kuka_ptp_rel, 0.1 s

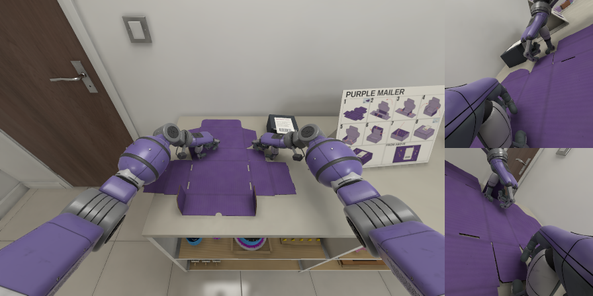R joints 66 23 -25 54 76 -59 -63, 635 -169 2, 14 19 -97, 57 79 23, 20, tips 16 22 106, 17 70 107, 6 44 74, -10 40 66. L joints 68 15 -33 57 68 -53 -51, 638 54 4, 14 -19 -97, -55 80 -23, 18, tips 17 -23 106, 17 -70 108, 6 -43 74, -10 -40 66. Torso joints 438. Base. Head 0 46. Camera 163 0 522, 70 0 -72, 0 -100 0

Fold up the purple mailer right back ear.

R: PTP_REL {A1 0.02, A2 0.07, A3 -0.01, A4 0.20, A5 -0.05, A6 -0.08, A7 0.20}
R: GRIP(19.6)
L: GRIP(18.2)
